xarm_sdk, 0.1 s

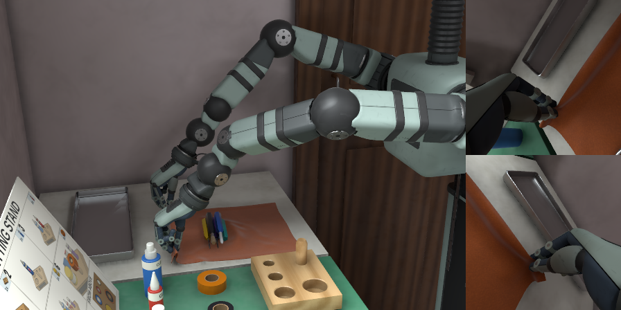R 653 -179 38, 0 -1 -100, 99 11 0, 0, tips 13 33 106, 21 42 105, 6 43 107, -8 34 55. L 660 16 35, 0 1 -100, -99 17 0, 0, tips 12 -30 106, 20 -40 105, 6 -43 107, -9 -34 55. Base. Camera 740 1089 639, -19 -92 -35, -98 21 -2
right.set_servo_cartesian([652.6, -178.7, 38.1, 179.9, 0.8, 96.0])
right.set_gripper_position(0)
right.move_thumb(13.1, 32.6, 106.3)
right.move_index(21.4, 41.7, 105.5)
right.move_middle(6.5, 42.6, 107.3)
right.move_ring(-8.4, 34.1, 55.2)
left.set_servo_cartesian([659.5, 16.0, 35.3, 179.7, 0.6, -99.5])
left.set_gripper_position(0)
left.move_thumb(12.3, -30.2, 106.4)
left.move_index(20.2, -40.3, 104.9)
left.move_middle(5.9, -42.6, 106.9)
left.move_ring(-8.8, -33.9, 55.1)
base.move(0.0, 0.0, 0.0)

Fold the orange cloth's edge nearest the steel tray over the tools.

right.set_servo_cartesian([634.9, -175.4, 53.0, 180.1, 0.8, 96.0])
right.set_gripper_position(3)
right.move_thumb(15.1, 62.0, 94.4)
right.move_index(16.6, 29.8, 99.5)
right.move_middle(3.4, 28.3, 98.9)
right.move_ring(-8.4, 34.1, 52.7)
left.set_servo_cartesian([641.4, 14.3, 48.9, 179.7, 0.6, -99.5])
left.move_thumb(14.8, -54.7, 96.3)
left.move_index(16.8, -30.8, 100.9)
left.move_middle(4.0, -30.4, 100.4)
left.move_ring(-8.8, -33.9, 52.1)
